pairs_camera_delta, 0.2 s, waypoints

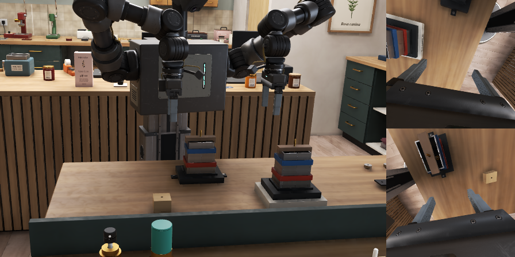R -67 -45 1397, -4 96 29, 13 29 -95, 78. L 266 -74 1505, -4 96 29, -17 -29 94, 110. Base. Camera 596, 4 -96 -29

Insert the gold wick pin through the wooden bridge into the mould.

R: position x=-47 y=+1 z=-25 grip=+32 | L: position x=+0 y=+0 z=+0 | base forward=+0 left=+0 turn_left=+0.0
